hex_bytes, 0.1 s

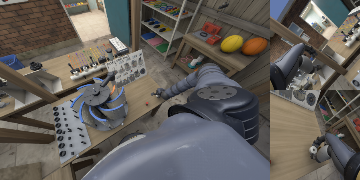R 235 815 442, 0 100 0, 7 0 100, 25, tips 15 27 124, 24 66 126, 6 66 125, -10 40 64, -21 39 57. L -734 421 266, -32 86 38, 18 46 -87, 34, tips 15 -22 124, 23 -71 125, 6 -71 126, -10 -40 66, -22 -39 60. Base. Head -30 58. Camera 1575, 0 85 53, 100 0 0

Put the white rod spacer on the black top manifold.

8827D77357FE7FE7B1E5B8058067F2800800800800800800800800800800800800800800800800800800A49800800800800800800800800800800800800800800800800800800800800
